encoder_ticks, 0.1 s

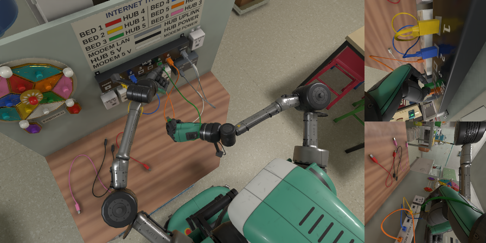R joints 126 39 -99 129 43 -47 9, 497 47 295, 87 1 -50, 2 100 5, 2, tips 14 35 124, 17 59 125, 7 45 63, -10 43 56, -22 42 51. L joints 114 27 -86 71 -71 54 -15, 689 -26 353, 54 -84 -5, 2 -5 100, 0, tips 16 -39 123, 16 -59 126, 7 -45 63, -10 -43 56, -22 -42 51. Torso joints 192. Base. Camera 238 261 1099, 28 -29 -92, -55 -83 9
3479,2497,922,3510,2541,1513,2156,2,14,35,124,17,59,125,7,45,63,-10,43,56,-22,42,51,3345,2360,1067,2860,1240,2663,1880,0,16,-39,123,16,-59,126,7,-45,63,-10,-43,56,-22,-42,51,192,0,0,2048

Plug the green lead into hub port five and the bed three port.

3478,2496,921,3507,2541,1515,2154,0,18,64,111,21,31,111,7,45,63,-10,44,56,-22,42,51,3341,2345,1070,2828,1243,2667,1864,0,23,-78,99,26,-16,98,7,-45,63,-10,-43,55,-22,-42,51,192,0,0,2048
